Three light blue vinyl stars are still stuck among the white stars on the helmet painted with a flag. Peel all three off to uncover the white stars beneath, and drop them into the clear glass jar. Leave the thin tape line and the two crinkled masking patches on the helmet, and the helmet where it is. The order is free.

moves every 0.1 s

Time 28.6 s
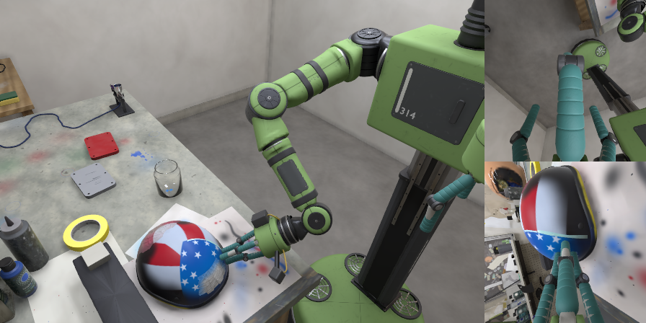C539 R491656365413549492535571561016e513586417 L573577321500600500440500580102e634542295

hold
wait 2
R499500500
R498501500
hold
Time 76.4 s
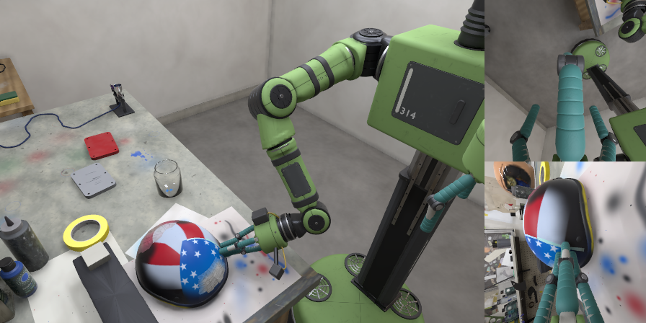C539 R490658370410543492526567570012e516579410 L573577321500600500440500580102e634542295

hold
R499500500
hold
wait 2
R500500499502500501500
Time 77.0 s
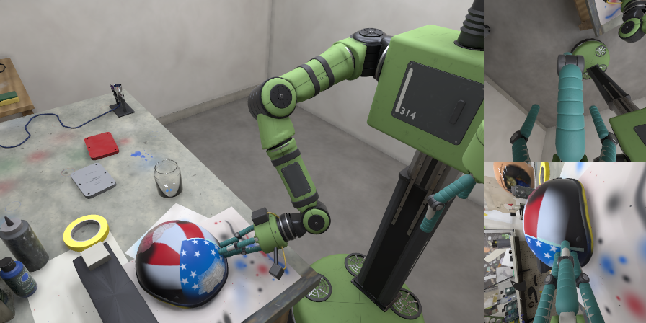C539 R490658370410543492526566570016e516579410 L573577321500600500440500580102e634542295

R501499499503500501500
hold
R501500499502499501500
R500500500
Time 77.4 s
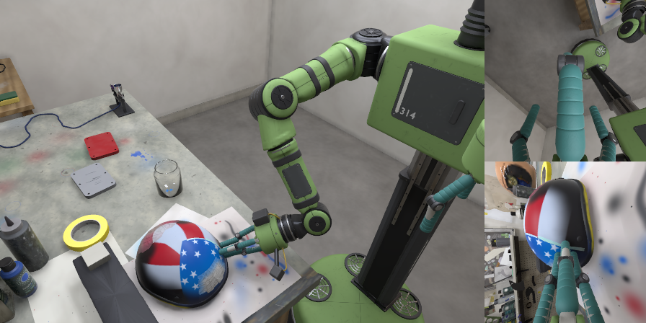C539 R490658370410542493525565572016e516579409 L573577321500600500440500580102e634542295

R499501500
hold
R499501500
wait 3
R499500500500501500496
hold
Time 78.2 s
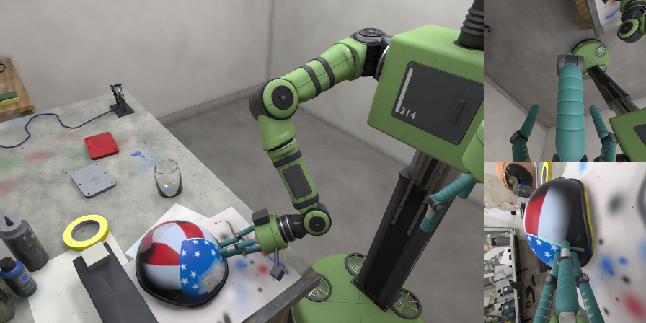C539 R490658370410542493524565572016e516579409 L573577321500600500440500580102e634542295

hold
R499500500500500500500
hold
hold
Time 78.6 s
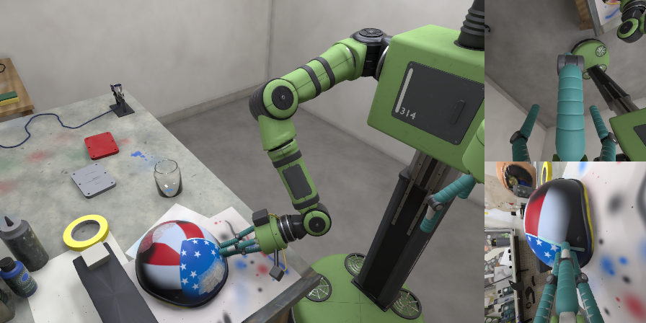C539 R490658370410542493525565572012e516579409 L573577321500600500440500580102e634542295

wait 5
R499501500
hold
hold
hold
R499501500501500499500
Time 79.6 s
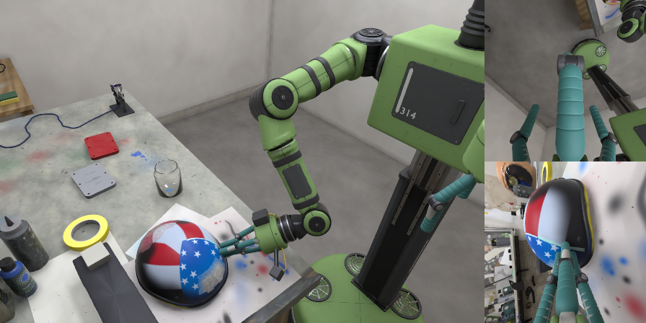C539 R490658370410542493524565572012e516579409 L573577321500600500440500580102e634542295

R499500500503500498500
R499501500
R499501500502500498500
hold
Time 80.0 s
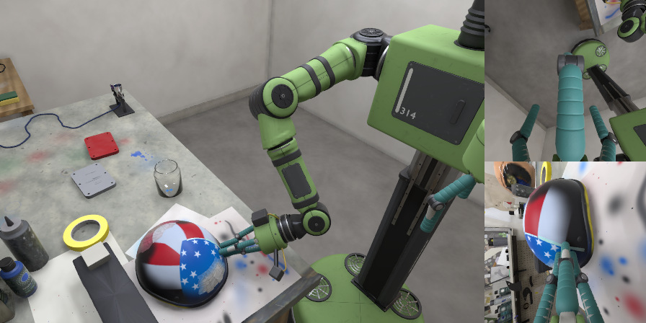C539 R490658370410543494525563574012e516578409 L573577321500600500440500580102e634542295

hold
hold
R499502501500499500500
R499501501499498500500
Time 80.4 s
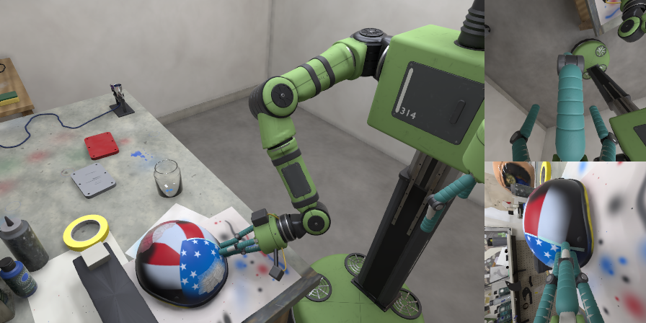C539 R490658370410544493525563574012e516578409 L573577321500600500440500580102e634542295

R499501501499497500500
R498501501499497499500
R498501501499497499500
hold
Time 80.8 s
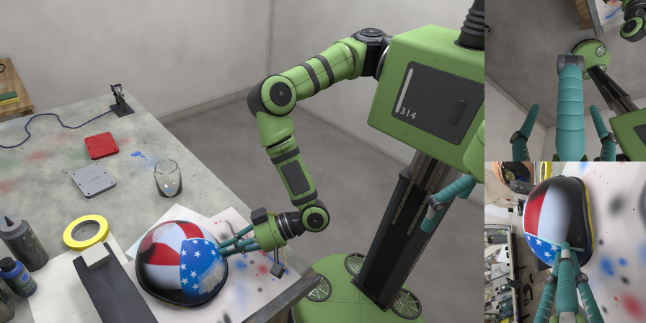C539 R490658370411544490523563574012e515578410 L573577321500600500440500580102e634542295

hold
R499501500500500500500
hold
hold
hold
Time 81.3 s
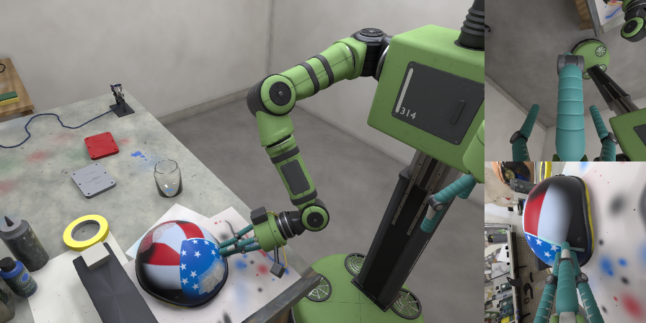C539 R490658370411544489523564574012e515577411 L573577321500600500440500580102e634542295

R499501500501501501500
R499501500502501501500
R499502500
hold
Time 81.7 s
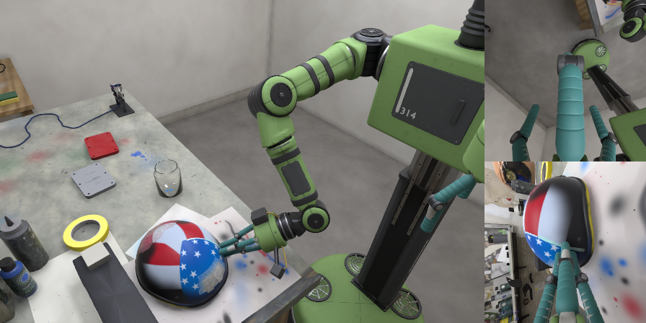C539 R490658370410543490523563574012e516578410 L573577321500600500440500580102e634542295

hold
hold
R500502500
hold
hold
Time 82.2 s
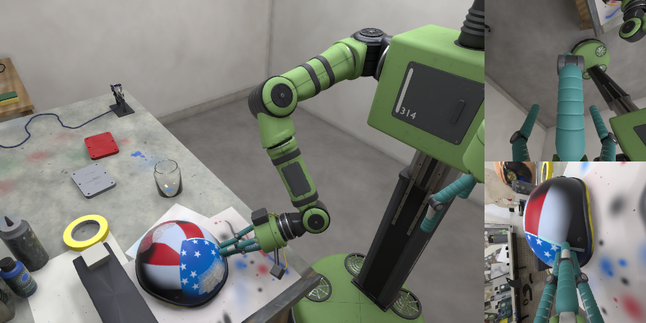C539 R490658370410543491523563574012e516578410 L573577321500600500440500580102e634542295

R499501500
R499501501501499500504
hold
hold
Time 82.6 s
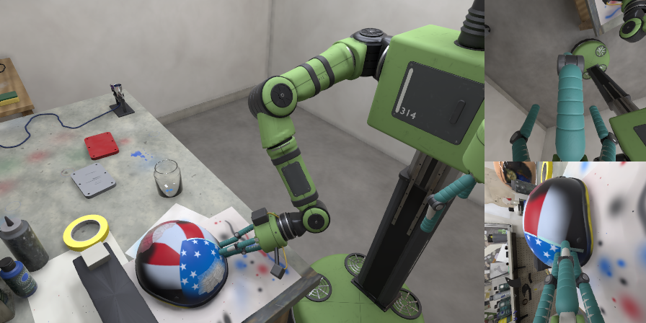C539 R490658370410543490522562575016e516578410 L573577321500600500440500580102e634542295

R498500499500500500500
hold
hold
R499500500
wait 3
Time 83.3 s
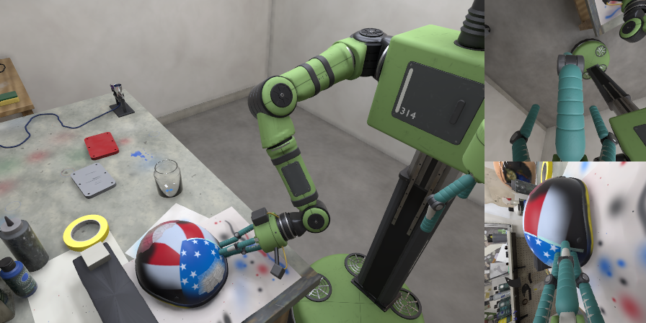C539 R490658370410543491522562575016e516578410 L573577321500600500440500580102e634542295

R500499500
R501499500
R501499500499500501500
R501500500499500502500
